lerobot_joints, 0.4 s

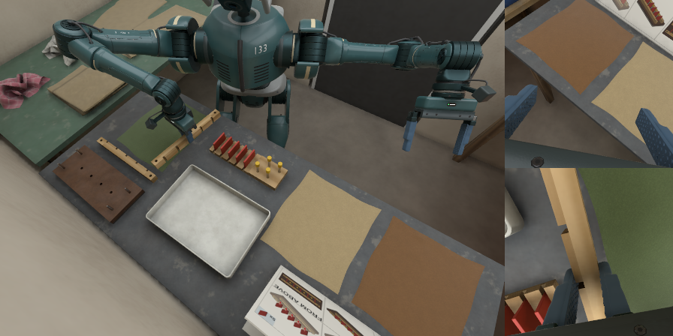R joints 129 50 -124 134 -73 72 -71, 318 -184 874, 0 1 -100, -58 -82 -1, 23. L joints 132 97 -97 104 88 -83 7, 422 520 1050, 67 0 -74, 0 -100 0, 110. Torso joints 268. Base. Camera 815 136 1576, -49 -9 -87, -12 99 -4
{"right_j1.pos": 129.0, "right_j2.pos": 50.4, "right_j3.pos": -123.9, "right_j4.pos": 134.1, "right_j5.pos": -73.4, "right_j6.pos": 71.9, "right_j7.pos": -71.0, "right_grip.pos": 21, "left_j1.pos": 132.0, "left_j2.pos": 97.1, "left_j3.pos": -96.6, "left_j4.pos": 104.5, "left_j5.pos": 88.2, "left_j6.pos": -83.3, "left_j7.pos": 7.4, "left_grip.pos": 100, "t1.pos": 268.3, "forward.pos": 0.0, "left.pos": 0.0, "turn_left.pos": 0.0}

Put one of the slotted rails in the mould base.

{"right_j1.pos": 130.8, "right_j2.pos": 59.7, "right_j3.pos": -123.7, "right_j4.pos": 128.4, "right_j5.pos": -72.5, "right_j6.pos": 80.2, "right_j7.pos": -69.0, "right_grip.pos": 0, "left_j1.pos": 132.0, "left_j2.pos": 97.0, "left_j3.pos": -96.6, "left_j4.pos": 104.4, "left_j5.pos": 88.2, "left_j6.pos": -83.3, "left_j7.pos": 7.4, "left_grip.pos": 100, "t1.pos": 267.9, "forward.pos": 0.0, "left.pos": 0.0, "turn_left.pos": 0.0}
